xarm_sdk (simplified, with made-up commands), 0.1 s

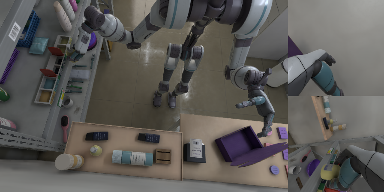R 193 -745 207, 5 -72 -69, 100 3 4, 47, tips 21 23 153, 30 91 155, 6 90 154. L 570 136 379, 61 -78 15, -79 -61 4, 119, tips 21 13 152, 30 -130 154, 6 -130 154. Base. Camera 760 -349 1045, -37 4 -93, -5 100 6
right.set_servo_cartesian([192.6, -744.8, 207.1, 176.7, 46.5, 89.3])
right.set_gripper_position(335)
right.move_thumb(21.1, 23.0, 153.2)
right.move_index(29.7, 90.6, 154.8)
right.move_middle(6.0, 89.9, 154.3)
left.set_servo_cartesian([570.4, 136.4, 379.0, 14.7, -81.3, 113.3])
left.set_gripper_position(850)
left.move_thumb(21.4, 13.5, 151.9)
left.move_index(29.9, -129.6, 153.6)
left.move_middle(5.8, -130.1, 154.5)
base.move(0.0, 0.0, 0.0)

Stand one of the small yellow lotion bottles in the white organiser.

right.set_servo_cartesian([146.1, -774.1, 217.0, 178.3, 46.2, 95.9])
right.set_gripper_position(228)
right.move_thumb(22.4, 40.4, 150.2)
right.move_index(29.2, 79.0, 152.5)
right.move_middle(6.2, 84.4, 152.6)
left.set_servo_cartesian([570.4, 136.5, 379.0, 14.8, -81.3, 113.3])
base.move(0.0, -0.2, 0.0)
